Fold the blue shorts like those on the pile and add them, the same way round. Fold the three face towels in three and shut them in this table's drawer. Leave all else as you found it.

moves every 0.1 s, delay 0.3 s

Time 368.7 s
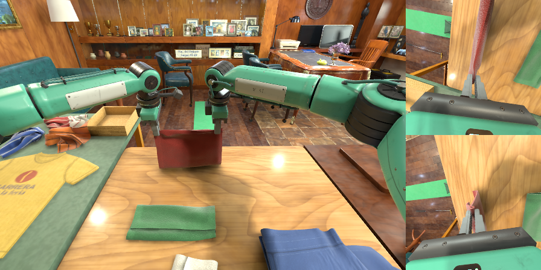C532 R511587402501598522504522403008e580536325 L457589398499598522504522402007e393540317 E500532

R501492523504500500500 L501491524504500501500
R501493522503500500500 L501493524504500500497
R501494519503500500500 L500494520503500500500
R500496513 L500496514
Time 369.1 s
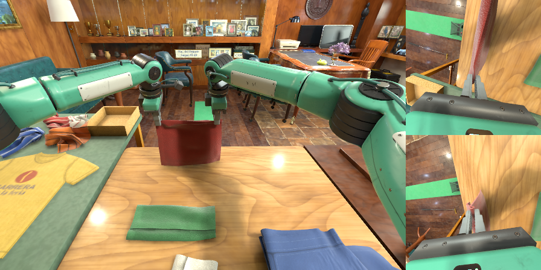C532 R511584411501597525505525403008e573537327 L457586407499597525504525403007e400539320 E500532

R501497506 L500497506
R501498501
hold
R501499498501501500500 L500499499501500500500
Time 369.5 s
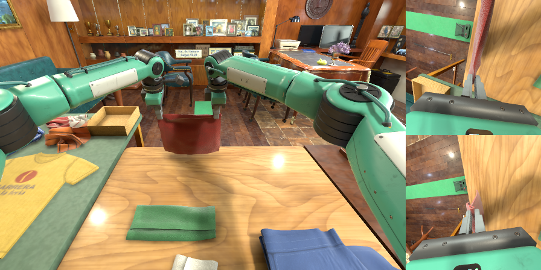C532 R511583417500596527505527404008e567538327 L457585414499596527504527404006e405539322 E500532

hold
R501499499501500500500 L500499499501500500500
hold
hold
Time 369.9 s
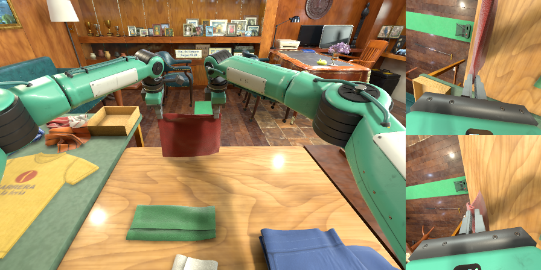C532 R511583417501596527504527404008e567538327 L457585414499596527504527404006e405539322 E500532

hold
hold
hold
hold
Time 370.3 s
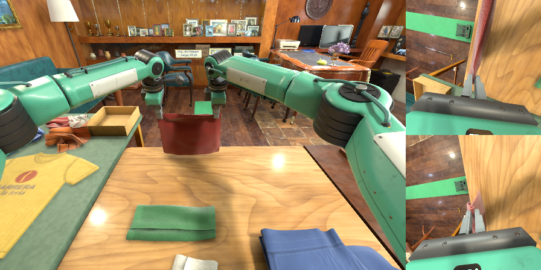C532 R511583418501596528504528404008e567538327 L457585414499596528504528404006e405539322 E500532

hold
hold
hold
hold
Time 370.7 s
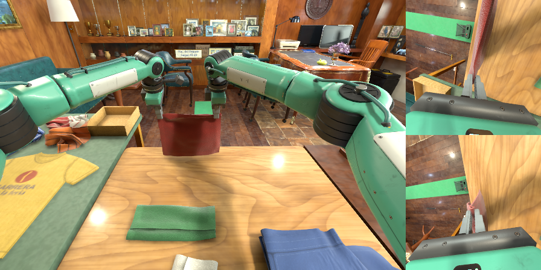C532 R511583418501596528504528404008e567538327 L457585414499596528504528404006e405539322 E500532

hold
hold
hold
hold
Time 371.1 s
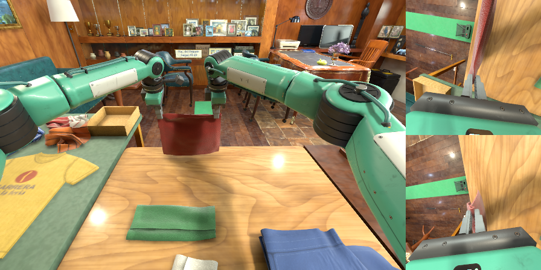C532 R511583418501596528504528404008e567538327 L457585414499596528504528404006e405539322 E500532

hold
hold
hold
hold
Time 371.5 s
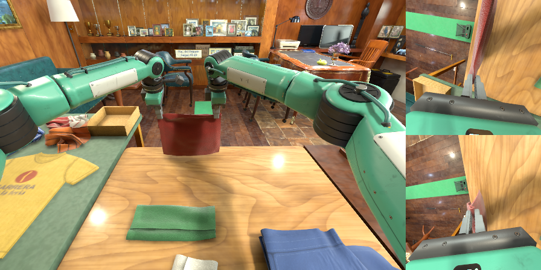C532 R511583418501596528504528404008e567538327 L457585414499596528504528404006e405539322 E500532

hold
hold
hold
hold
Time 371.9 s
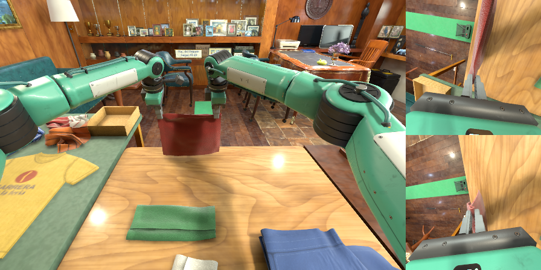C532 R511583418501596528504528404008e567538327 L457585414499596528504528404006e405539322 E500532

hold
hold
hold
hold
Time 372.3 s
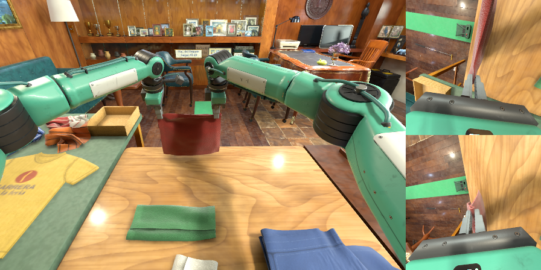C532 R511583418501596528504528404008e567538327 L457585414499596528504528404006e405539322 E500532

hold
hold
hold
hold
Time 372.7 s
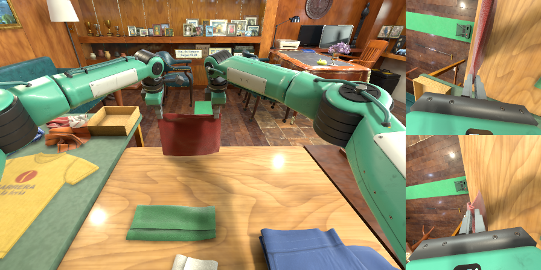C532 R511583418501596528504528404008e567538327 L457585414499596528504528404006e405539322 E500532

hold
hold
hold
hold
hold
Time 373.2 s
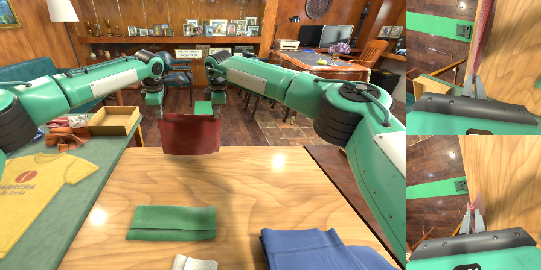C532 R511583418501596528504528404008e567538327 L457585414499596528504528404006e405539322 E500532

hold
R501503498500500500500 L500502499500500500500
R501508498499500500500 L500506498499500500500
R501514498498500500500 L500511498498500500500
R500518497496500501500 L500513497497500500500
R500519495495500501500 L500515495495500500500
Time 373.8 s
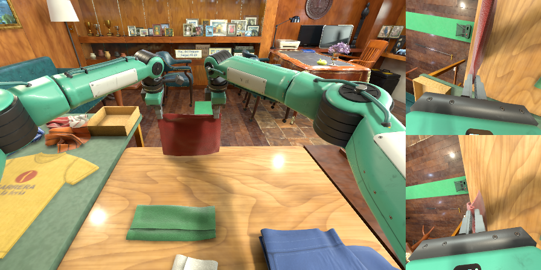C532 R511584417500596527504527404008e567539328 L457586414499596527504527404006e405540322 E500532

R501518492495500500500 L500515493494500500500
R501514486495500500500 L500513487494500500500
R501510481495500500500 L500509482494500500500e498503500
R501507479496500500500 L500506479494500500500e496502499
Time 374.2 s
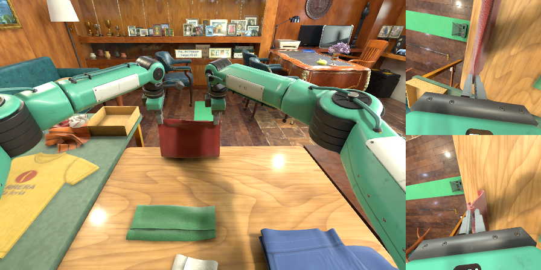C532 R511592416500598521504521402008e566543329 L457592413500598521504521402006e406544323 E500532

R501506478496500500500 L500506478495500500500e494504499
R501507479496500500500 L500508479495500500500e495505500
R500507480496500500500 L500508480495500500500e495504499
R501509480496500500500 L500509480495500500500e495504499
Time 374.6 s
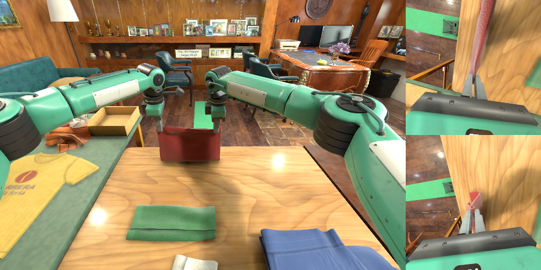C532 R511597409500599515504515401008e572544329 L457596406500599512504512401006e402545322 E500532

R501509480496500500500 L500509480495500500500
R501510481496500500500 L500510481496500500500
R501510481496500500500 L500511481496500500500
R500511481496500500500e504503500 L500511482496500500500
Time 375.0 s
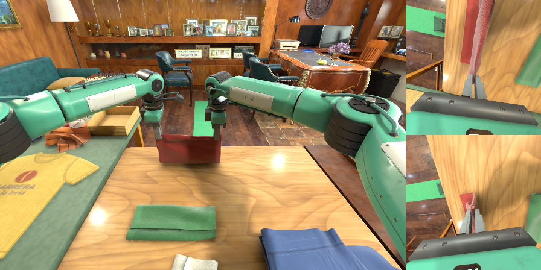C532 R511600401500600509504509401008e577545328 L457600398500600506504506400006e398546321 E500532

R500510482496500500500 L500511482496500500500
R501510483497500500500 L501511482497500500500
R501511482497500500500 L501512482497500500500
R501511482497500500500 L500512483
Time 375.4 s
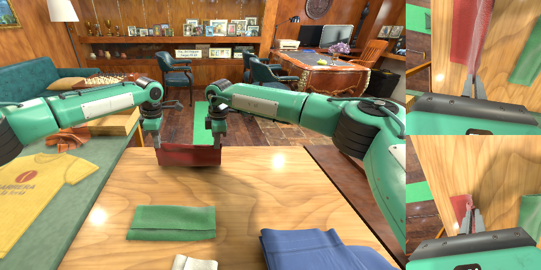C532 R511605393500600504504504400008e581546327 L456605390500600501504501400006e394548319 E500532

R501511484 L500512483
R501511484498500500500 L500512484499500500500e495504498
R500512484 L500513484
R501512485 L500513484
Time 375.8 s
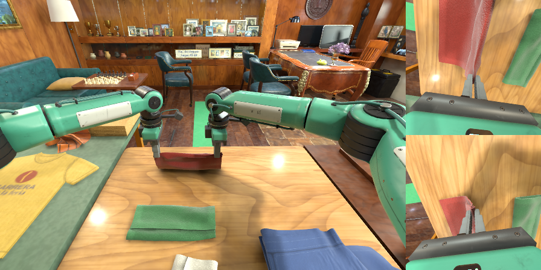C532 R511611386499600500504500400008e585548327 L457612382500600498504498400006e390551318 E500532

R501512485499500500500 L500514485
R501512485498500500500 L500514485
R500513485 L500514485
R500513485 L500514485
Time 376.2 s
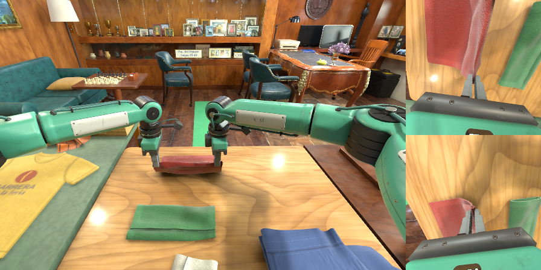C532 R511616380499600499504499400008e588549327 L457617376500600498504498400006e387553316 E500532

R501513485 L500514485501500501500
R501513486501500500500 L501514486502500501500
R501514487503500500500 L501514486502500500500e495503497
R500514486503500500500 L500514486502500500500
